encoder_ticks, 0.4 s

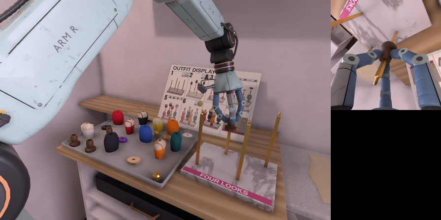R joints 35 33 77 -16 66 -27, 429 -390 154, -17 -25 -95, 98 -5 -17, 19, tips 0 -18 147, 16 9 146, -15 7 146. Torso joints 303. Base. Camera -143 -244 385, 93 11 -36, 13 -99 3
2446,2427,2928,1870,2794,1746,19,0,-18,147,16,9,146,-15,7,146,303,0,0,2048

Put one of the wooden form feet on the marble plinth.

2370,2479,2978,1657,2765,1949,5,0,-11,143,9,4,143,-7,3,142,303,0,0,2048
